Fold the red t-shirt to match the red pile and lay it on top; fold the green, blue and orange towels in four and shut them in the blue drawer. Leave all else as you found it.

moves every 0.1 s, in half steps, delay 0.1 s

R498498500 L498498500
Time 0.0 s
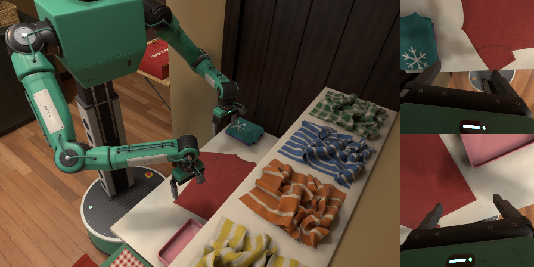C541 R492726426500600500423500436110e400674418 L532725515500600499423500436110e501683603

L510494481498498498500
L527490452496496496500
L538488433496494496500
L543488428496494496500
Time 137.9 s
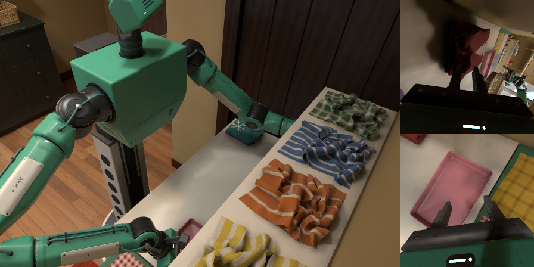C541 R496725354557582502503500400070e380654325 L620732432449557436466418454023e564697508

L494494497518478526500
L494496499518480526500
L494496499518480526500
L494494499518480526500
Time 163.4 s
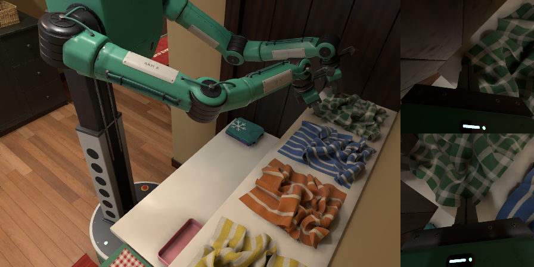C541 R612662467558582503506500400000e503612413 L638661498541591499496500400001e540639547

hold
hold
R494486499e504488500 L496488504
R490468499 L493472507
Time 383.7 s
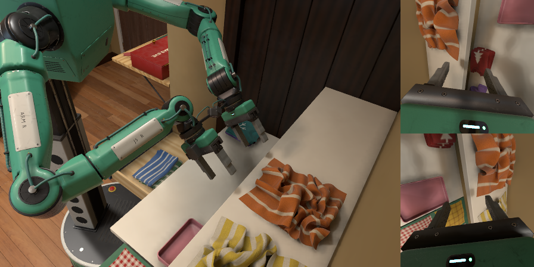C541 R518656383558571460558429460076e415627347 L545656416551571451449571549076e502605535

hold
hold
R517506488500502500500 L515506485500502500500
R537516471500506500500 L531514469500504500500
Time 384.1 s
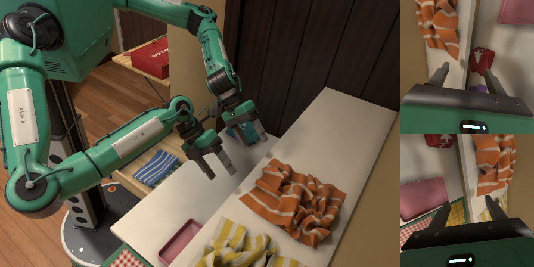C541 R518656383558571460558429460076e415626347 L545656416551571451449571549076e501605533

R539522467500506500500 L533520465500504500500
R533522473500506500500 L529520471500504500500
R524522480 L520520480
R519522488500504498500e513504507 L515522485498502500500e485508464
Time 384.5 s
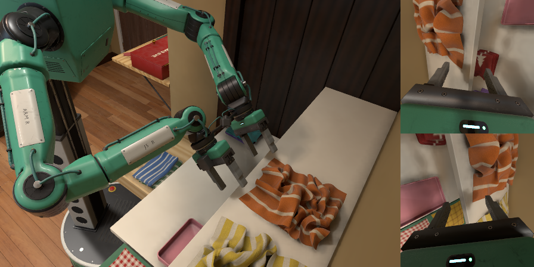C541 R527662375556571457556430457076e418628349 L553661408549571450450570551076e498607524

R513522491 L513524489
R511522493 L511522491500502498500
R507520495 L507522495500502500500
R502518498 L500518498
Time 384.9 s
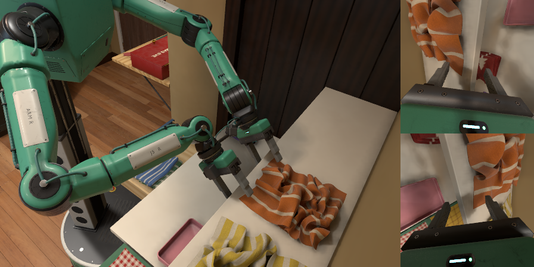C541 R530667373556571457555429456076e419629350 L556667405549571449451571551076e496609519

R500514502 L498514504
R498510504 L498510504
R498504504 L498504504
hold
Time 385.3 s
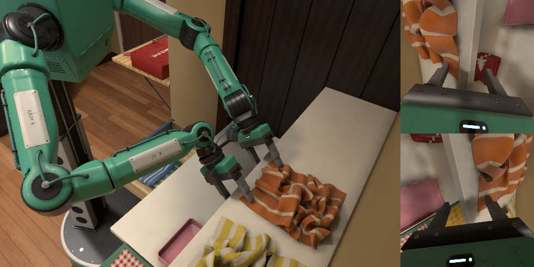C541 R530670373556570456555429456077e419630350 L556669404549570448451571551076e495610518

R500502502500502502500
L498504504
hold
R498502504500500500495 L497504506502500500496
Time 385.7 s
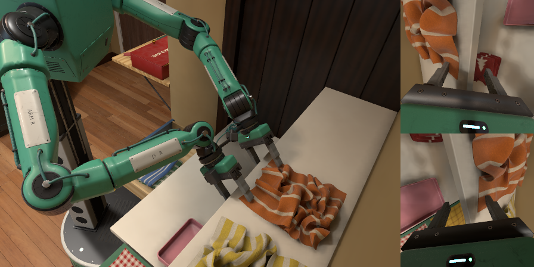C541 R531670373556570456555429456077e420630351 L556669404549570448451571550076e495610518

R491502509 L491504511500500500500
R484500517500500498492 L484504519500500500494
R482502520498500498500 L482502522498500498500
R482504522498500500496 L482504522498500498495
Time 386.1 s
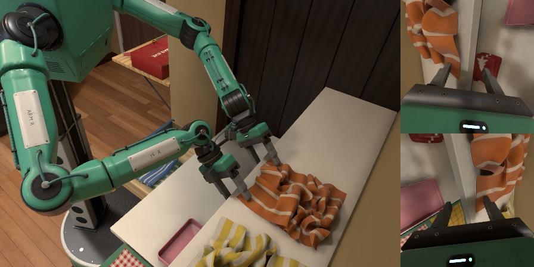C541 R528669375558568455553427457068e418631351 L554669407550568447453573549069e497611523

R482502522498500500500 L482504520
R480504522498500498495 L482504520500500500495
R480502520498500498500 L482504520498500498500
R482504518 L482504520
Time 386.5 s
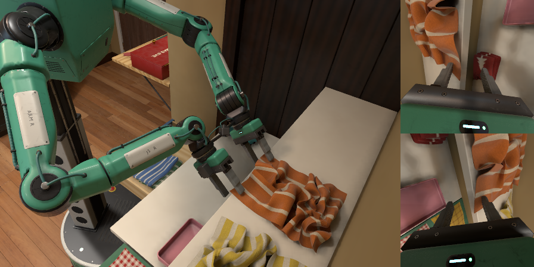C541 R525669378559565453551424459061e417632351 L551668410552566445455575548061e498613529

R489502513 L487504515500498500500
hold
L498504504502500502500
R498504502500500500500
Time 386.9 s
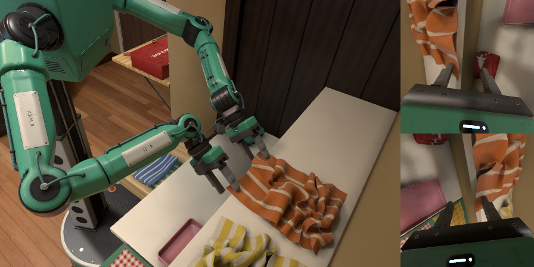C541 R524669380559565453551424459061e417632351 L549668412553565445455576547060e498613531

hold
hold
hold
R500498502500500502494 L500500502500500500494
R502496500500500500483 L502496500500500500483
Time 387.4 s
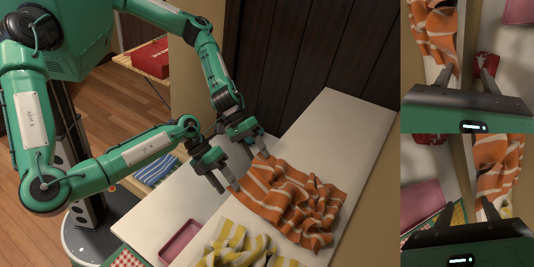C541 R524668380560564452550423460056e417633351 L550668412553565445456576547059e498613531

R504494498500500500500 L504494498498500500500
R504498496500500500489 L504500498498500500489
R506496497498500500500 L506496499
R507498495498500500489 L504500498500498500489
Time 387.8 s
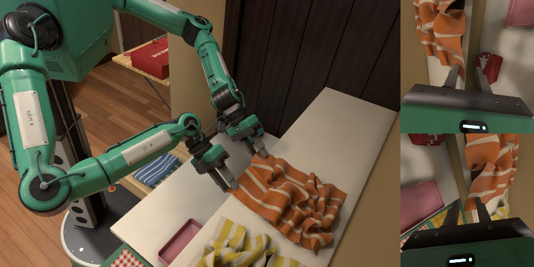C541 R525667380561563452549422461034e417632351 L550666411553563443457578545033e498613531

R509494493498500498500 L506496497500498498500e499492490
R509492493498500498490 L504500498500500498490
R507492495500500500490 L504496498
R504492496500500500494 L500500502500500502493
